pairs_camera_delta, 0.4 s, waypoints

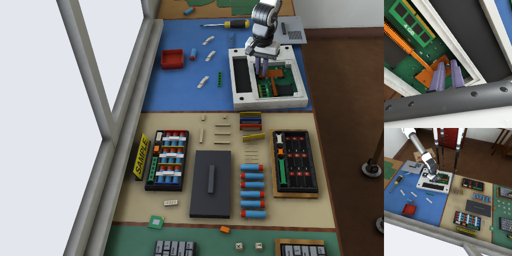R 251 -206 1452, 8 72 69, -90 -25 36, 13. Base. Camera 1679, -8 -72 -69

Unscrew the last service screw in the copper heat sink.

position x=+0 y=-1 z=+0 rotation rx=-3.9 ry=-35.7 rz=-34.7 grip=-13 | base forward=+0 left=+0 turn_left=+0.0
